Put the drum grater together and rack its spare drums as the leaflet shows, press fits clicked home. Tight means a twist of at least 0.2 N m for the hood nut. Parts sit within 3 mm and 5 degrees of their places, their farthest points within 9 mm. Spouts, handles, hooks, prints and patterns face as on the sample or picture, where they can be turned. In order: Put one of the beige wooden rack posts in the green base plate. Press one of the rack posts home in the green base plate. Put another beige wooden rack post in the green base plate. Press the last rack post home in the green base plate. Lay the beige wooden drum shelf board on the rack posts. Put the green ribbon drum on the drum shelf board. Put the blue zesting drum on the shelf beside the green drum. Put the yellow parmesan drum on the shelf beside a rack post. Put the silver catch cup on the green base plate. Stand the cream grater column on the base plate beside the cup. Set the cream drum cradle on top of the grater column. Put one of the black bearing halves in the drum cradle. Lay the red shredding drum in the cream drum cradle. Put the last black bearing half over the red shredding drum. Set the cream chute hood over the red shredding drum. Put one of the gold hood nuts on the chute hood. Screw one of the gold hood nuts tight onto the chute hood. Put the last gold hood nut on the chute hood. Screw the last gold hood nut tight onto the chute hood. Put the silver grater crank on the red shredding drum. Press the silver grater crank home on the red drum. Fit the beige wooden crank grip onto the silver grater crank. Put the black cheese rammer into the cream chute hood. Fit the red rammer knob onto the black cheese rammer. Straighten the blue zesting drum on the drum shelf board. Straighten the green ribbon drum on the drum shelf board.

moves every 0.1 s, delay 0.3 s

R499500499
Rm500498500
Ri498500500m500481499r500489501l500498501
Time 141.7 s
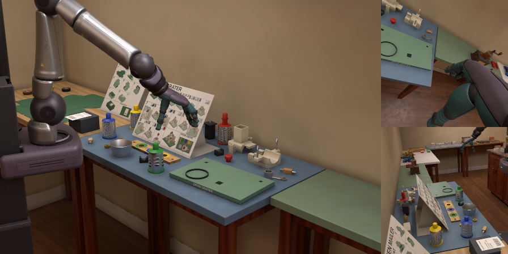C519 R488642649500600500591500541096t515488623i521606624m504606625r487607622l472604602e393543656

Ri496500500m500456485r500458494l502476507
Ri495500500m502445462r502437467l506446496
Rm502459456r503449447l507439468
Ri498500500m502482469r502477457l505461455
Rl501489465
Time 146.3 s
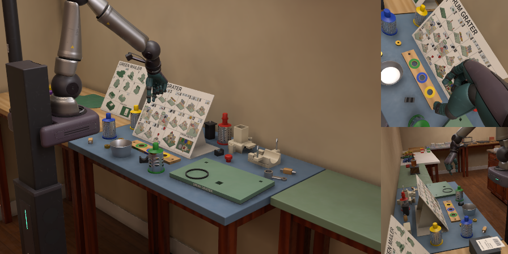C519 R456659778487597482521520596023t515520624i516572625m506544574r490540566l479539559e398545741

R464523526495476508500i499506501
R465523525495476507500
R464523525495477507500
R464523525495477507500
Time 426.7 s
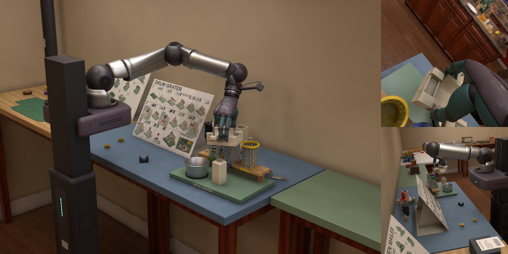C519 R535673707500600500450500413074t515503625i524592625m506592625r490542556l478542551e485615795

R493517492501509500500t502533497
R496514496
R498509498
hold
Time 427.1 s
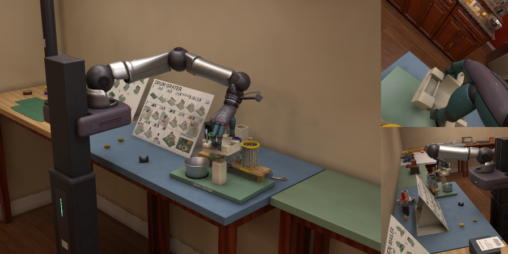C519 R531679702500600500434500425074t515503625i524592625m506592625r490542556l478542551e488619790

hold
R498499500
hold
hold
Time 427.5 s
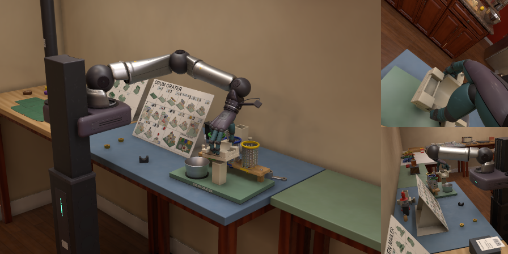C519 R531683701500600501432500426074t515503625i524592625m506592625r490542556l478542551e489620789

hold
R498499500501500502500
R499501500503500503500
R499503500504500505500
R500505499504500504500
R500505500504500504500
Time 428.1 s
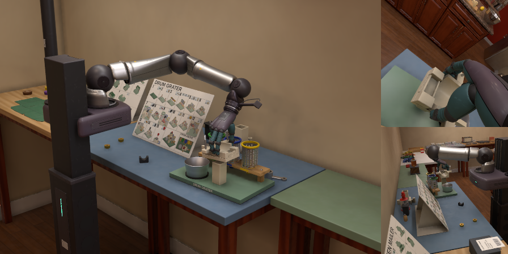C519 R531684702498600501432500426074t515503625i524592625m506592625r490542556l478542551e489620788

R499505500504500503500e504505491
R499505500
R498506500
R499506500
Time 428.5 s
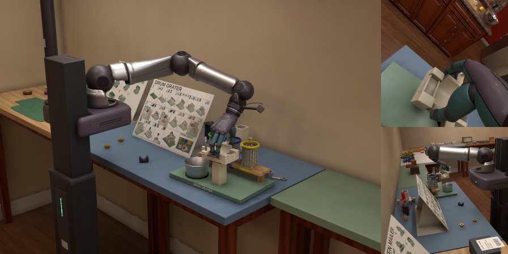C519 R531686702494600506432500426074t515503625i524592625m506592625r490542556l478542551e491621785

R499505500
R499505500
R498503500
hold
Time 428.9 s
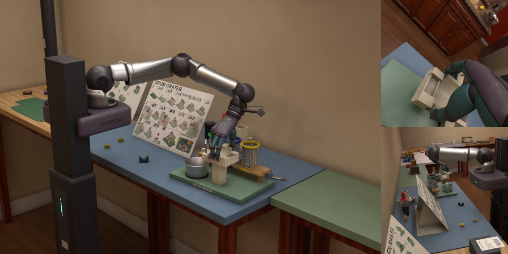C519 R531688702493599507432501426074t516503625i524592625m506592625r490542556l478542551e491623784

R499498500
R499498500
hold
hold
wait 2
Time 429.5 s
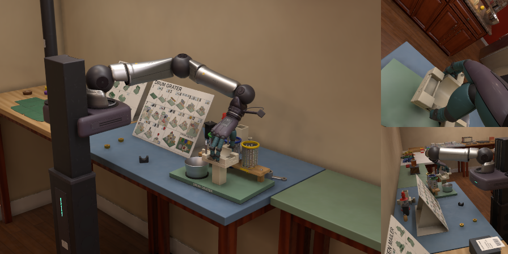C519 R531689702493600507432500426074t516503625i524592626m506592625r490542556l478542551e491623784

hold
R498500500t500532497i500484501
R498503500
R498505500
R498507500
R498510500
R498512500
R499498500
Rt502533496i498485500
hold
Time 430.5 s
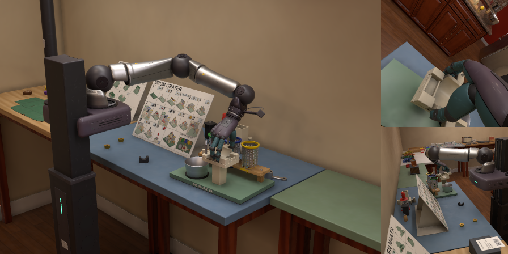C519 R531689701493600507432500426074t515503625i524592626m506592625r490542556l478542551e491623784

hold
hold
hold
R498500500t501521499i499490500m500489499
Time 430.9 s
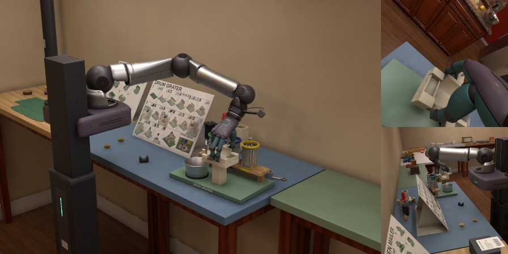C519 R531689701493599507432500426075t515503624i524592626m506592625r490542556l478542551e491623784

Rt500505500i500498500m500497500
Rt500499500i500502500m500502500
Rt500497500i500504500m500504500
Rt500493500i500506500m500506500r500500501l500500501
Rt500490500i500508500m500508500r500500503
Rt500494500i500503500m500504500r500499503l501498505
Rr500498507l500499503
hold
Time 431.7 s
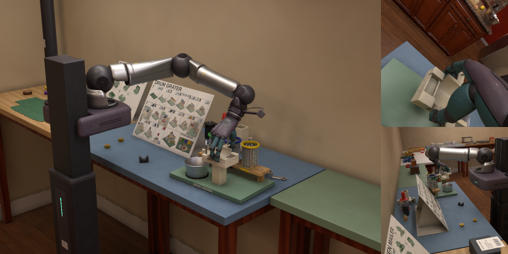C519 R531689702493599507432501426086t515497624i524598625m506597625r490542557l478542552e491623784

Rt499501500r500500504l501498503
R499498500i500501500r500500502l501499504
R499496500r500500502l501499503
R498492500l500500502
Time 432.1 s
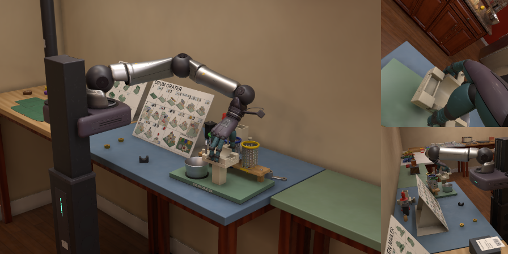C519 R531689702493599507432501426092t515493624i524600626m506600625r490540564l478540555e491623784

R498486500
R498481500
R499478500
R499479500
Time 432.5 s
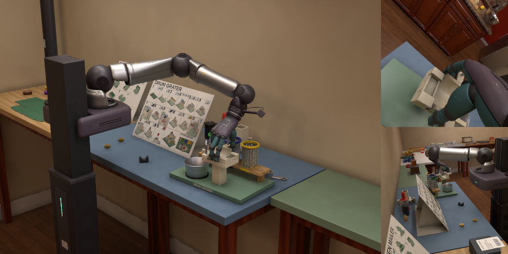C519 R531688702493599507432501426092t515493624i524601626m506600625r490540566l479539559e491622784

R499482500
R499487501
hold
hold
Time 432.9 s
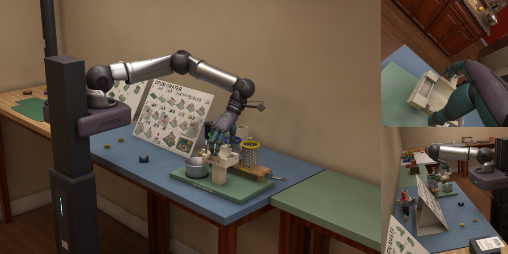C519 R531681702493599507432501426092t515493624i524601626m506600625r490540566l478539559e491618784

hold
R498499499
Ri499500500m500497500
Rt500498500i496502500m499482496
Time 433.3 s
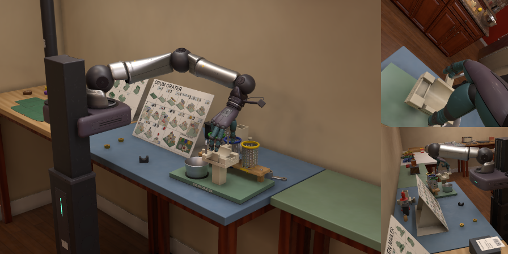C519 R531679702493599507432501426092t515493624i524601626m506600625r490540566l478539559e491617784

Rt500496499i494504499m499456481
Rt500495499i493504498m500449458
Rm501465455
hold
Ri499503499
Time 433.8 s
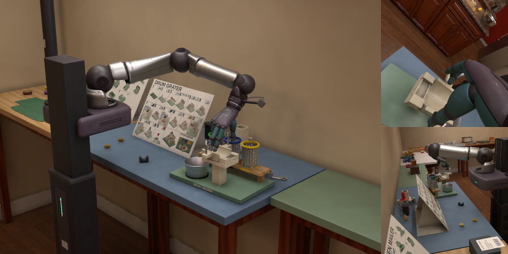C519 R531679702493599507432501426076t515490624i518604624m505556605r490540566l478539559e491617784

Rm500500497
hold
hold
R497495505499501500500t501504501i500498501
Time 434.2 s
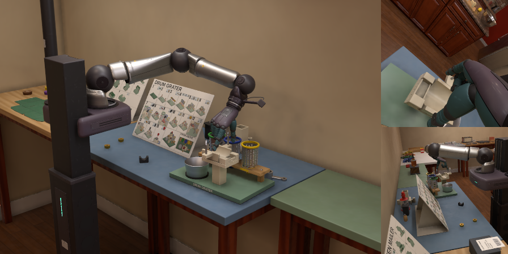C519 R531679702493599507432501426071t515488623i516604624m506543575r490540566l478539559e491617784

R494489511t500516501i499489501
R489478522499503499500i499489501e490491521
R484468532499505499500t500513500i500487500e484485529
R480460540498507499500t500505500i500488500e479482535
R478455545498507499500t500509500m500500499r500500499e475479537
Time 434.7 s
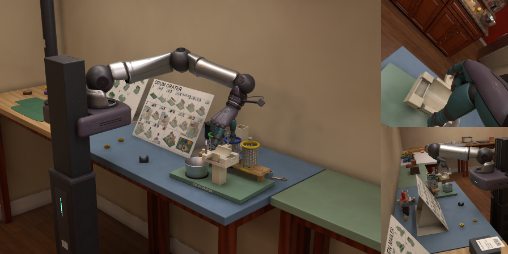C519 R530677704493600507432500427058t515498625i515597625m506544574r490540566l478539559e489616787

R477453549498507499500t500521498i501479499m500500497r500500497l501501498
R476452549498508499500t502532495i503472496
R476452548498508499500t500496500i500503500m500500501r500500501l500500501
R477452548499508499500m500500502l500500502
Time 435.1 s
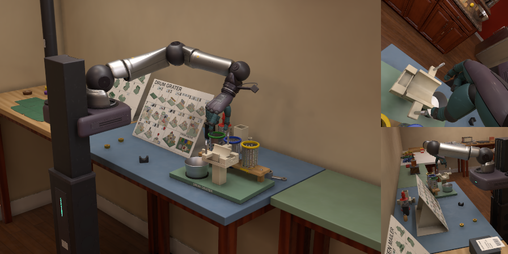C519 R525665716495600505427500432039t515510624i515583625m506544574r490540565l478539559e482609799

R477452548499508500500
R477452548499508500500m500500501e465468520
R477453547498508500500e461458514
R478456545498508499500e459454508
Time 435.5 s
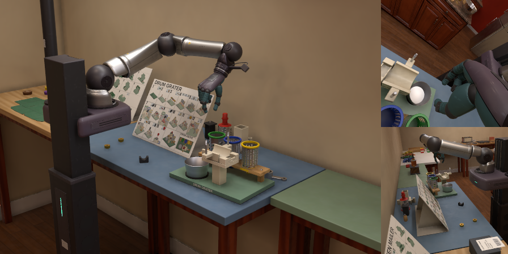C519 R518649732497600503421500439033t515514624i515580625m506544574r490540566l479539560e471601809

R477469538499507499500e462460506
R476485531499507499500e467476509
R471508522499507500500
R467528516499507500500
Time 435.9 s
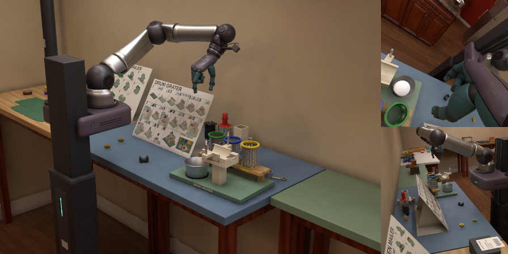C519 R511634748498600501416499446038t515510624i515583625m506544574r490540566l479539560e458588813

R463543513498507500500
R460551511498507499500
R458554511498507499500
R457555511498508499500
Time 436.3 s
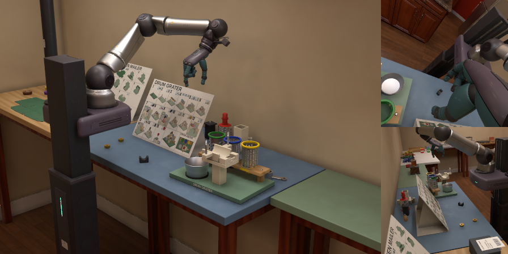C519 R501637756499600500412499453039t515510624i515583625m506544574r490540566l479539560e449587819

R457555511498508499500
R457554510498508499500
R457554510498508499500e477526520
R457554510498508499500e477527519
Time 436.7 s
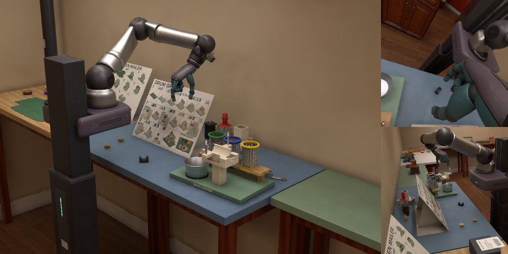C519 R488655760500600497408499460038t515510624i515583625m506544574r490540566l479539560e441593827

R457555511498508499500e478529517
R458555511499508499500e477526516
R458554511499508499500e478527514
R458554510499508499500
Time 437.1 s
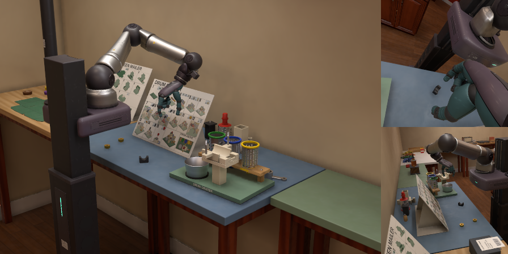C519 R474673764501600495405499469038t515510624i515583625m506544574r490540566l479539560e433602834

R459553510498507499500
R461552509498507499500
R468546507499506500500
R476539504500505500500e493520505
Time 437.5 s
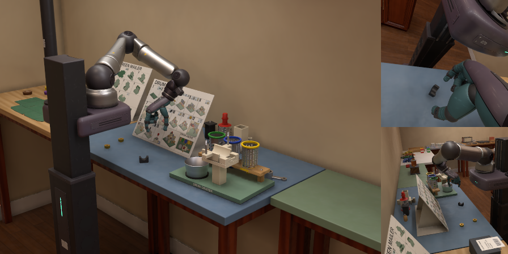C519 R461691768502600493403500477039t515510624i515583625m506544574r490540566l479539560e426611838

R485528502e497517503
R493518500
hold
hold
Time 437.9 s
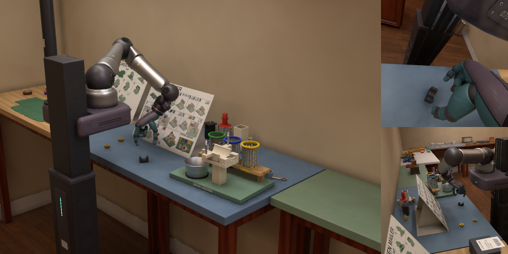C519 R450706770502600491401500484038t515510624i515583625m506544574r490540566l479539560e422618840

R500501498500500500500
hold
hold
hold
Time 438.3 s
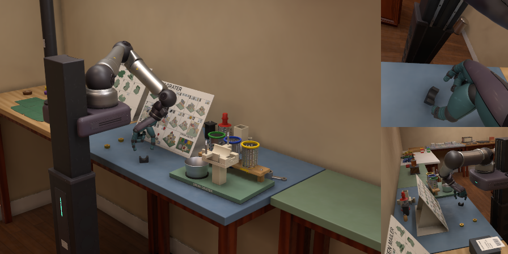C519 R449710771502600491401500485038t515510624i515583625m506544574r490540566l479539560e422619840

hold
hold
R501500498
hold
hold
R501500498
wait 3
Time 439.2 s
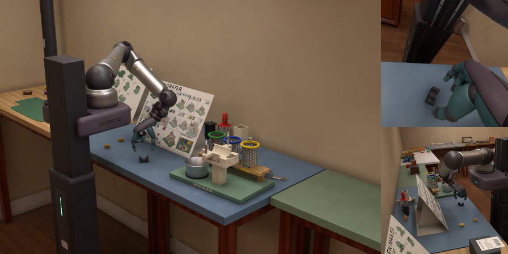C519 R449710770502600491401500485038t515510624i515583625m506544574r490540566l479539560e423619840

R500501498
R500503498
R500505498
R500507498
R500507498
R500507498501499500500
R500507498
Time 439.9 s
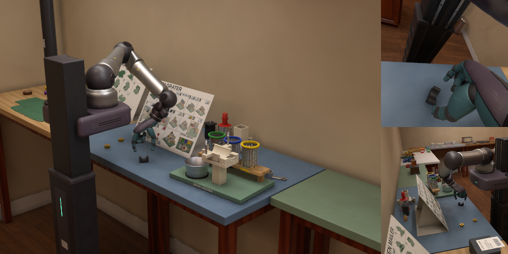C519 R450711770502600491401500485038t515510624i515583625m506544574r490540566l479539560e424620840

R500507498
R500508498
R500507498
R500508498
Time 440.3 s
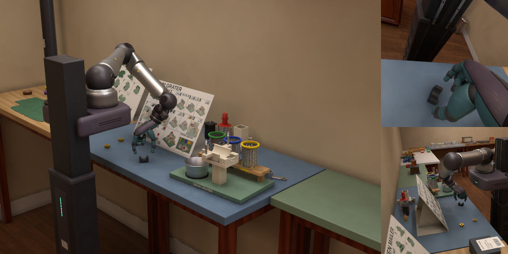C519 R450713770502600491401500484038t515510624i515583625m506544574r490540566l479539560e425622840

R500507498
R500508498
R500507498
R500507498
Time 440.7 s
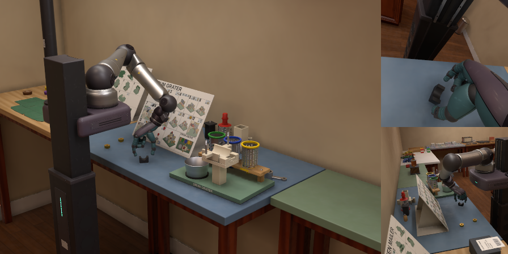C519 R450716770502600491401500484038t515510624i515583625m506544574r490540566l479539560e426623840

R500506498
hold
hold
hold
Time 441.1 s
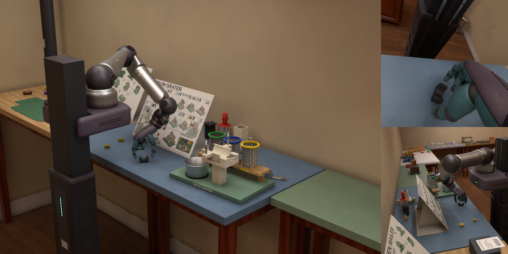C519 R450718769502600491401500484038t515510624i515583625m506544574r490540566l479539560e427625840

hold
Rt500506500i500495500
hold
Ri500495500
Rt500504500i500495500
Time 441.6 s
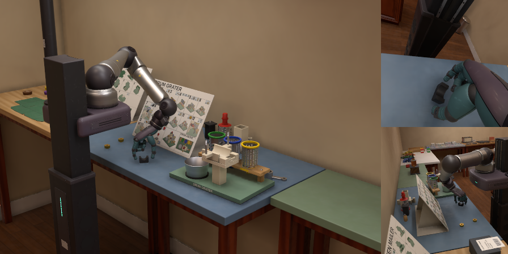C519 R450719769502600491401500484037t515511624i515582625m506544574r490540566l479539560e427625840

Rt500503500i500495500
Rt500503500i500495500
Rt500504500i500495500
Rt500504500i500495500
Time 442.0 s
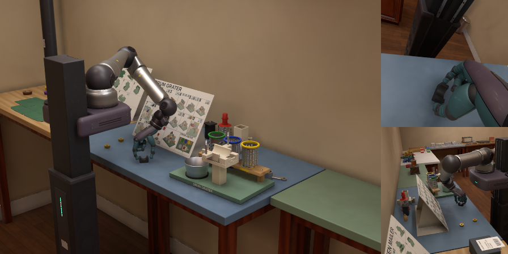C519 R450719769502600491401500484028t515517624i515575625m506544574r490540566l479539560e427625840

Rt500504500i500495500
Rt500504499i500495499m500500499l500500499
Rt501511498i501489497m500500497r500500497l500500497
Rt501517496i502483495
Ri502484496m500500497r500500497
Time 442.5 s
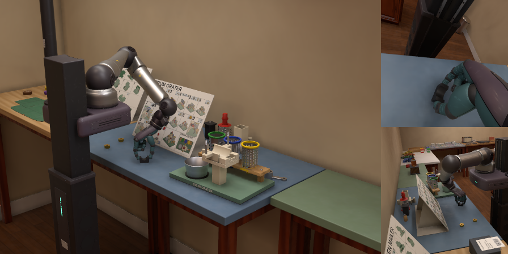C519 R450719769502600491401500484023t515520624i515571626m506544574r490540566l479539560e427625840

Rt501518496i502484496m500500497r500500497l501501498
Rm500500497l501501498
Rm500500497r500500497l501501498
R500498499m500500497r500500497l500500498
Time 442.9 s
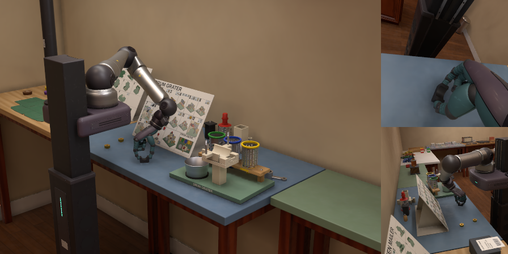C519 R450719769502600491401500484021t515521624i515570625m506544570r490540562l479540557e427625840

R500494499e497500500
R502487498m500500497r500501497l500500498
R507477497500499500500
R515467494500497500500
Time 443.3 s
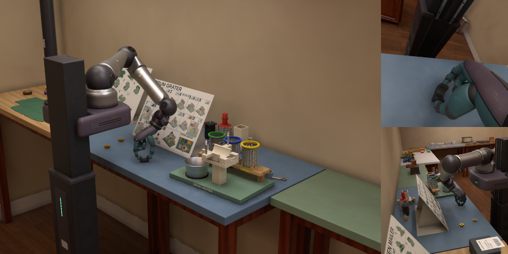C519 R450719769502600491401500484021t515521624i515570625m506544567r490540559l479540554e427625840

R526459491500495500500m500501498r499501499l500501498e508481496
R535453488500494500500e513481495
R541450486500493500500e518481493
R545448485500492500500r500501499e522481491
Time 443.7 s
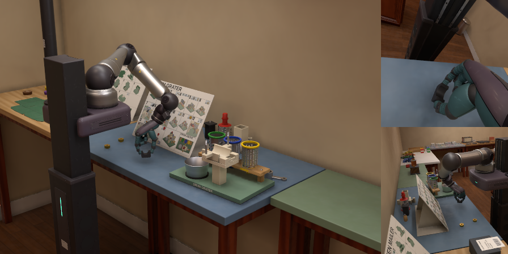C519 R454709768502600492402500481022t515521624i515570625m506544564r490541557l479541552e427620839

R547448484500491500500
R548448484500491500500
R548448484500491500500
R548447484499491500500
